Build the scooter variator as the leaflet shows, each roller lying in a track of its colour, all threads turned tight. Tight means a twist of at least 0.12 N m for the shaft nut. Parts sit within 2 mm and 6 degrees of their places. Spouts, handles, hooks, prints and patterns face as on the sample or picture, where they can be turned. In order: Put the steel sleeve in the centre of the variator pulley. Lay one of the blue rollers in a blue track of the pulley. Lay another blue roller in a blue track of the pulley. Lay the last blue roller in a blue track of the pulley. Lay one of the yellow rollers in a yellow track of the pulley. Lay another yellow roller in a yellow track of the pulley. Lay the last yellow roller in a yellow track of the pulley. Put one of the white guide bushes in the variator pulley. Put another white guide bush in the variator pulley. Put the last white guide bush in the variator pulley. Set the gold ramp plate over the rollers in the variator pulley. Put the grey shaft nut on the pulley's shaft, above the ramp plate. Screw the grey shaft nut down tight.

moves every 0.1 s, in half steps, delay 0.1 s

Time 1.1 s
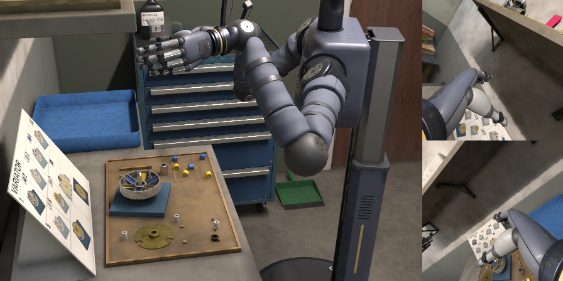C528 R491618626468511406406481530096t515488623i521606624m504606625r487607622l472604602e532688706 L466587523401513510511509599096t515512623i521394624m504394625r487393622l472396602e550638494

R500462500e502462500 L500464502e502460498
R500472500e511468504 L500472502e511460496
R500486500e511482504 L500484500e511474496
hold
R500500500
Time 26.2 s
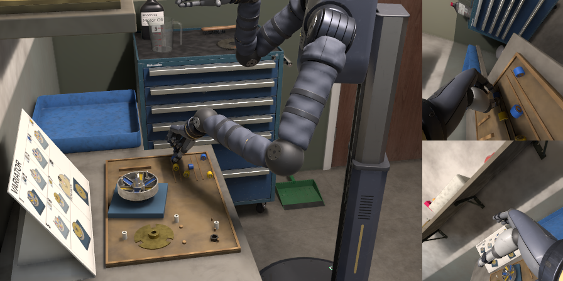C528 R491586626468511406406481530096t515488623i521606624m504606625r487607622l472604602e533654707 L471708616453588495519505402003t515468625i516442626m506456574r490460566l478461559e545661532

Lt501490497i501509496m500500497r500500497l501500497
Lt501489496i501510496m500500497
L502496500t501488497i502510497m500500497r500500497l501500497
L502486498m500500497r500500497l501499497
L500472498t501489497m500500497r500500497
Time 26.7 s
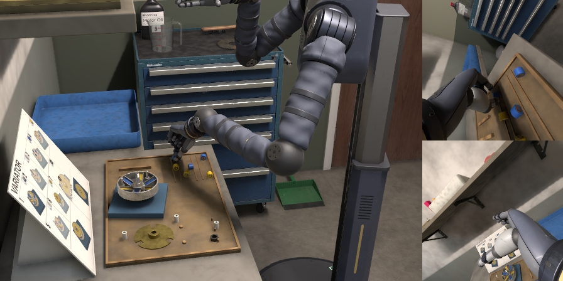C528 R491586626468511406406481530096t515488623i521606624m504606625r487607622l472604602e533654707 L471708616453588495519505402002t515466624i516442625m506456571r490460562l479461556e545661531

L497454493500500498500i501511496m500500497r500500497l500500498
L494438480502496492500m500500497r500500497l500500498
L484434458503492484500
L475446430504488478500i502511496m500500497r499499498l500499498
L469458412507486475500
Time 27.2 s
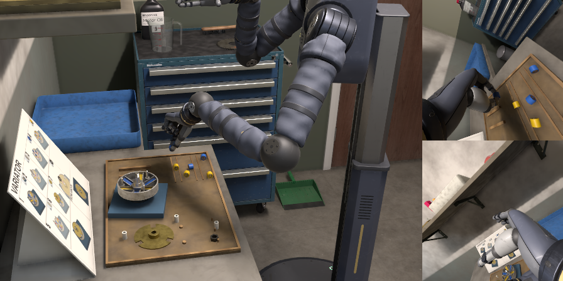C528 R491586626468511406406481530096t515488623i521606624m504606625r487607622l472604602e533654707 L469694609460591495524505403002t515466624i516442625m507456566r491460558l479460552e541655526

L467470403509484473500
L465476399510482471500m500499498r500499499l500499499
L465480399512482470500
L467480403512484472500
L470480406511486476500r500498499l500499500
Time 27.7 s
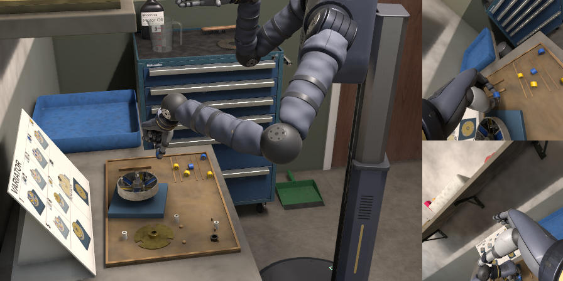C528 R491586626468511406406481530096t515488623i521606624m504606625r487607622l472604602e533654707 L461687582486599500540505408002t515466624i516442625m507455563r490459556l478459551e539642514

L473484413510488482500
L475492421507490485500
L481504441504494489500
L490514467501496494500
L497520487
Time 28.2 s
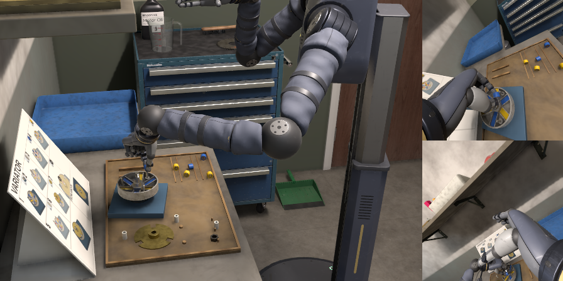C528 R491586626468511406406481530096t515488623i521606624m504606625r487607622l472604602e533654707 L455685562501600506549505413002t515466624i516442625m507455563r490457556l478458551e538637511

L498516498
L500508502
hold
hold
hold
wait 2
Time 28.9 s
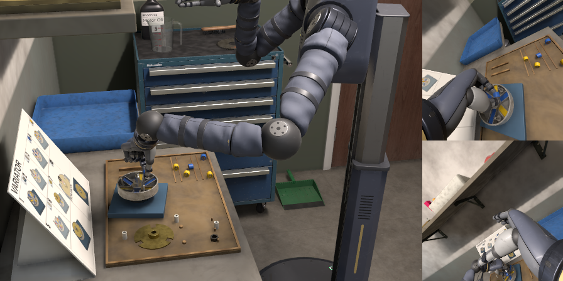C528 R491586626468511406406481530096t515488623i521606624m504606625r487607622l472604602e533654707 L455688561501600506549505413002t515466624i516442625m507455563r490457556l478458551e538638512

L500502500
L500506498
L500510498500498500500
L500510500
L502510500500498500500
L502512500
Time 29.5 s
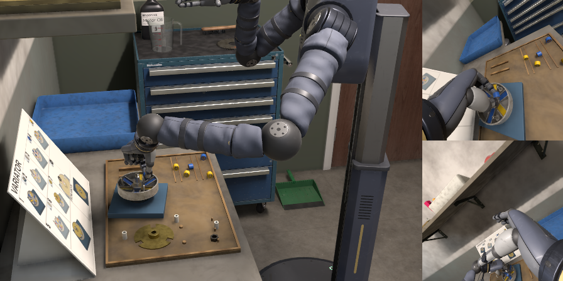C528 R491586626468511406406481530096t515488623i521606624m504606625r487607622l472604602e533654707 L455690561501600506550505414002t515466624i516442625m507455563r490457556l478458551e539638512

L500512500
L500510500
L500510500
L500508500
L500506502
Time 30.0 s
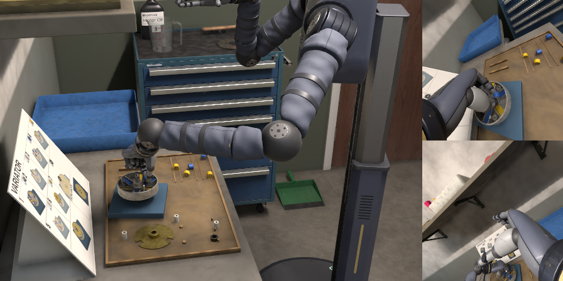C528 R491586626468511406406481530096t515488623i521606624m504606625r487607622l472604602e533654707 L455693561501600506550505414002t515466624i516442625m507455563r490457556l478458551e539640512

L499502504
L499502504
L497502505
L497502504
L500504500
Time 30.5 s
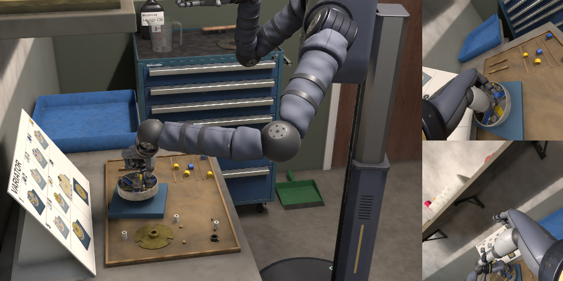C528 R491586626468511406406481530096t515488623i521606624m504606625r487607622l472604602e533654707 L454694562501600506550504414003t515467624i516443625m507455563r490457556l478458551e538640513

L502504498
Lt502488497i501510497
L500500500
hold
hold
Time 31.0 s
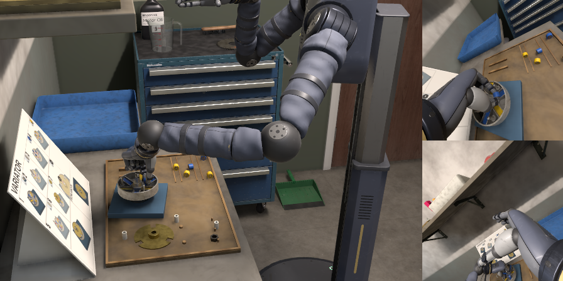C528 R491586626468511406406481530096t515488623i521606624m504606625r487607622l472604602e533654707 L454694561501600506550505414002t515466624i516442626m507455563r490457556l478458551e539640513

Lt501494498i501507498
Lt500499500i500501500
Lt500501500i500499500
Lt500503500i500498500
Lt500503500i500497500
hold
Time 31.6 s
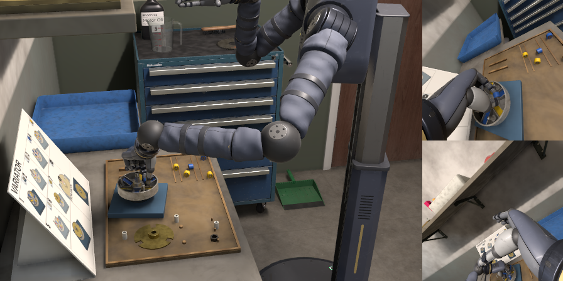C528 R491586626468511406406481530096t515488623i521606624m504606625r487607622l472604602e533654707 L454694561501600506550505414005t515468625i516440626m507455563r490457556l478458551e539640513

Lt500500499m500501503r500502502l500501502
Lt500499500m500502504r500501504l500501503
Li500500499m500501507r500503504l501502506
L500496500m500500506r500501505l500501503
L502490500r500500504l501502503
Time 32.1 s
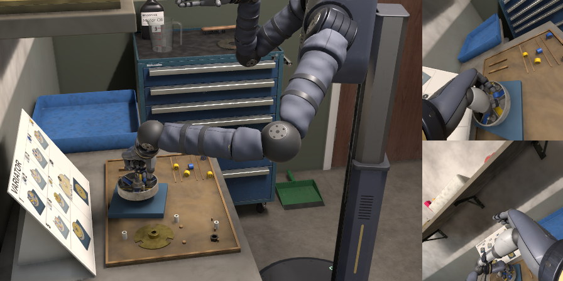C528 R491586626468511406406481530096t515488623i521606624m504606625r487607622l472604602e533654707 L454694561501600506550505414006t515469624i516438626m507457567r490459559l478459554e539640513

L502478500r500500504l501501503
L505466505500502500500m499500502r500500502
L513454517500504502500r500500502
L525458536497508505500m500500502r500500502l500500501
L541478561494512511500m500500502
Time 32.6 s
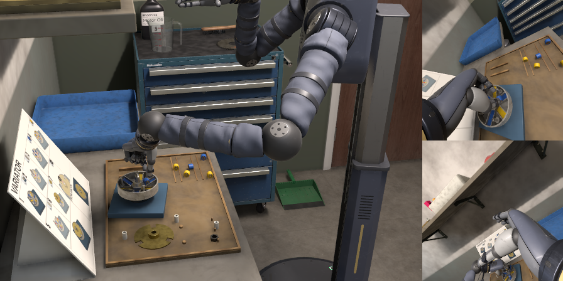C528 R491586626468511406406481530096t515488623i521606624m504606625r487607622l472604602e533654707 L456687563500600506549505413006t515469625i516438625m506456572r490459565l479461559e539638511

L554496578493516515500
L559508583493520517500
L557514581494522519500
L557516581494522519500
L557516581494524521500
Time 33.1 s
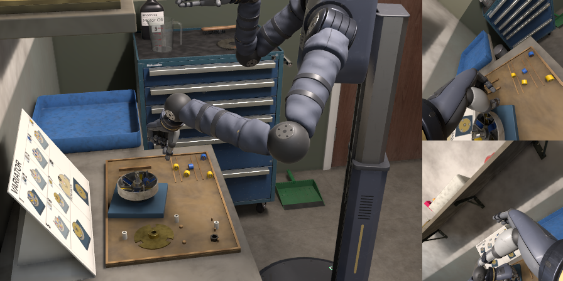C528 R491586626468511406406481530096t515488623i521606624m504606625r487607622l472604602e533654707 L469686583486599500534505406006t515469625i516438625m506456574r490460566l479461559e543640510

L557516581496524522500
L557516579498524522500
L557516579498522522500
L556518577498520520500
L551524572499518516500
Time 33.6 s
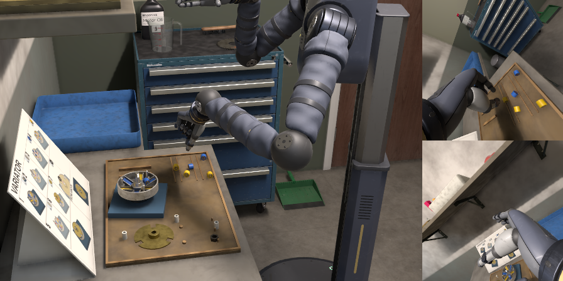C528 R491586626468511406406481530096t515488623i521606624m504606625r487607622l472604602e533654707 L484690605466594501511505401006t515469625i516438625m506456574r490460566l479461559e546648515

L543530560499516514500
L530538543500512510500
L520542524501508506500
L508536510
L502526500
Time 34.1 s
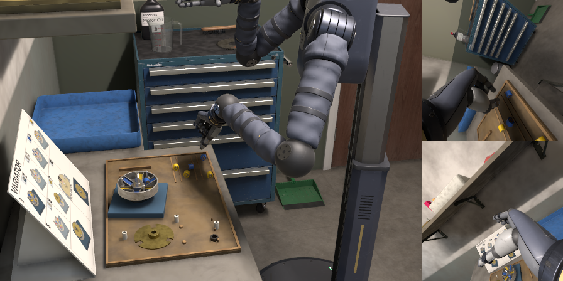C528 R491586626468511406406481530096t515488623i521606624m504606625r487607622l472604602e533654707 L494699619455589505498505400006t515469625i516438625m506456574r490460566l479461559e550657523

L498516500
L500508500
hold
hold
L500500500
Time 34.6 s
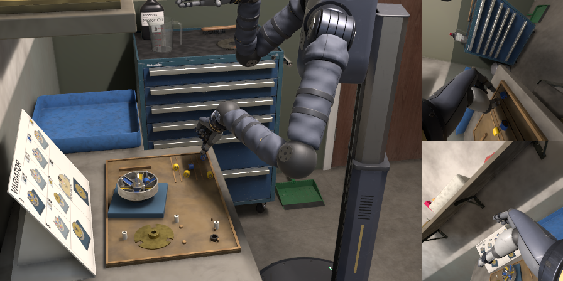C528 R491586626468511406406481530096t515488623i521606624m504606625r487607622l472604602e533654707 L494703619455589506497505400006t515469625i516438625m506456574r490460566l479461559e551658523

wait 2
L504506501t499503500i499497500
L506512499500498502500t499504500i499496500
L506520499t500503500
L504524501t500502500
L502520500
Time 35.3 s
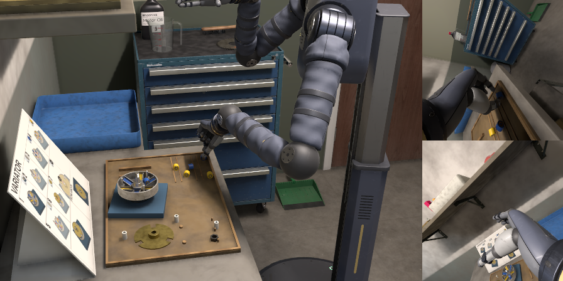C528 R491586626468511406406481530096t515488623i521606624m504606625r487607622l472604602e533654707 L495706619454589505498505400012t515472625i515434625m506456574r490460566l479461559e552658524

L500512500
hold
L500500500
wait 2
Lt500494500i500504500
hold
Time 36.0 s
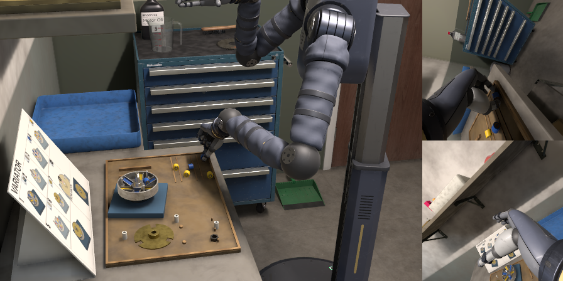C528 R491586626468511406406481530096t515488623i521606624m504606625r487607622l472604602e533654707 L495708619454589505498505400012t515473625i515434625m506456574r490460566l479461559e553659524

Lt500494500i500504500
Lt500495500i500504500
Lt500495500i500504500
Lt500499499i500503500
Lt501495498i501504499m500500499r500500499
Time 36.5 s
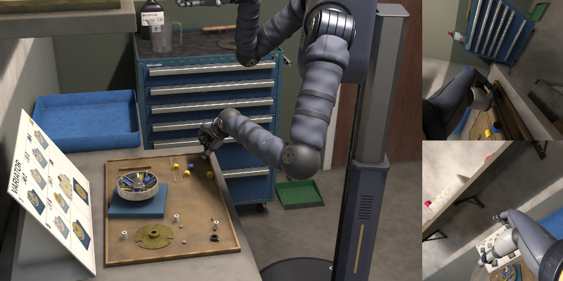C528 R491586626468511406406481530096t515488623i521606624m504606625r487607622l472604602e533654707 L495708619454589505498505400003t515466625i515439626m506456574r490460566l479461559e553659524

Lt501491497i501508497m500500497r500500497l500499498
Lt502487496i502511496l501500497
Lm500500497r500500497l501500497
Lm500500497r500500497l501499498
L500496500m500500497r500500497l500500498
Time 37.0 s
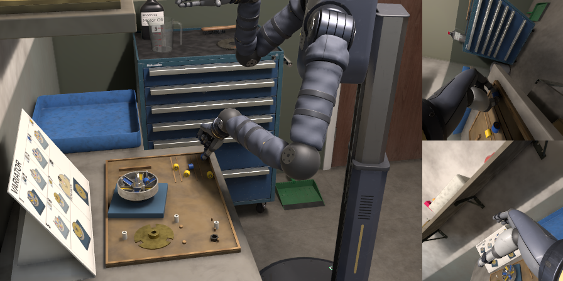C528 R491586626468511406406481530096t515488623i521606624m504606625r487607622l472604602e533654707 L495708619454589505498505400001t515465624i516441625m506456571r490460563l479461556e553659524

L500486502m500500497r500500497l500500498
L500474500
L499458496500496500500m500500497r500499497l500499498
L494444491500490498500
L482440478501482496500m500500497l500499498e501496496
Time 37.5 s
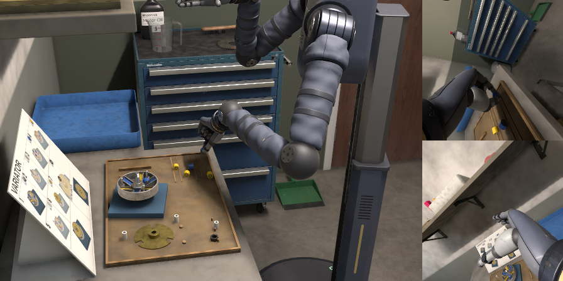C528 R491586626468511406406481530096t515488623i521606624m504606625r487607622l472604602e533654707 L495701619454589504501505400001t515465624i516441625m506456567r491459558l479460553e552658523

L468448459499472496500m500500497r499499498
L461460443499464494500
L456472436501460494500
L454480436503458495500m500499499r500498499l500499499
L455484438503458495500
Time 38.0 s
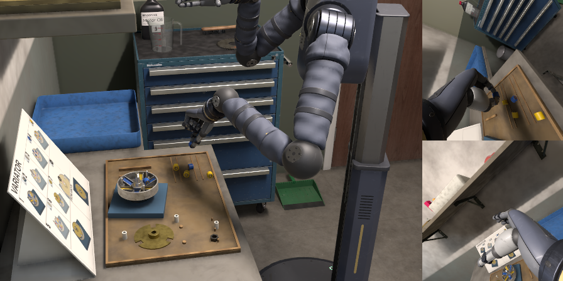C528 R491586626468511406406481530096t515488623i521606624m504606625r487607622l472604602e533654707 L485690605460591492531505405001t515465624i516441625m506456563r490458556l478459552e554656520

L457484440503456495500
L457484442503456495500
L457484442503456495500
L457484442503454495500
L457486440505454495500
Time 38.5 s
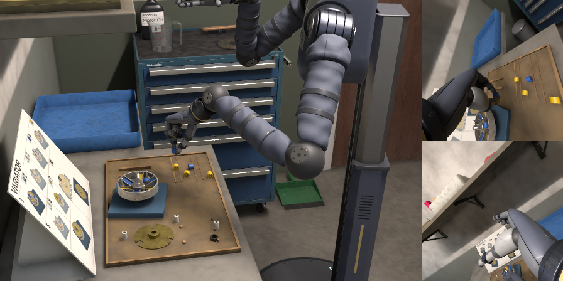C528 R491586626468511406406481530096t515488623i521606624m504606625r487607622l472604602e533654707 L473685588471594481567506426002t515465624i516441625m506455563r490457556l478458551e555656520

L457484440505456495500
L457484440505456495500
L455484438507456497500
L454484436506456499500
L454484434504458499500
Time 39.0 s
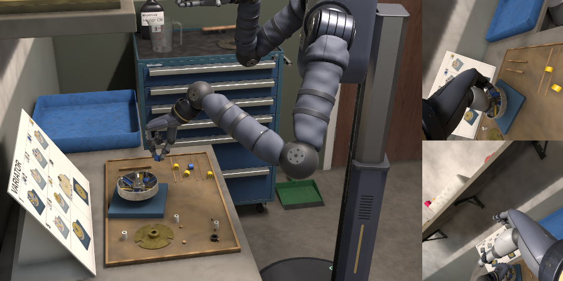C528 R491586626468511406406481530096t515488623i521606624m504606625r487607622l472604602e533654707 L462681570485596478592506461002t515465624i516441625m506455563r490457556l478458551e552658524

L456486434505462497500
L456492436504466499500
L460506445504472501500
L471524460504478501500
L484532476502484500500
